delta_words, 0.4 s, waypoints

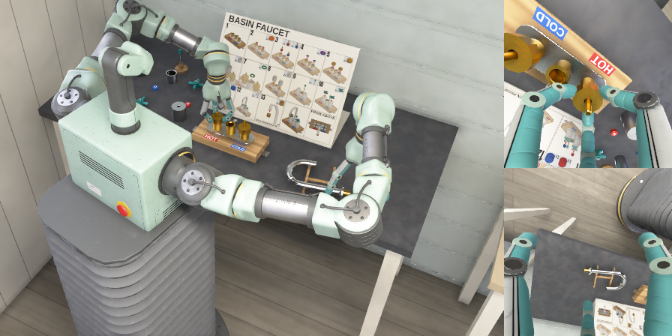R 310 1098 1059, 0 100 0, -80 0 60, 142, tips 0 -82 147, 71 41 147, -71 41 147. L -72 1273 1513, 0 100 0, -76 0 -65, 35, tips 0 26 146, 23 -13 146, -21 -13 146. Base. Camera 2205, 2 71 71, 100 -3 0

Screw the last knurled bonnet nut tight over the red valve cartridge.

R right 0 tipaway 0t500500500 L right 1 up 1 near 1 ccw 19 open 7t500504500i502498500m497498500 B500500500
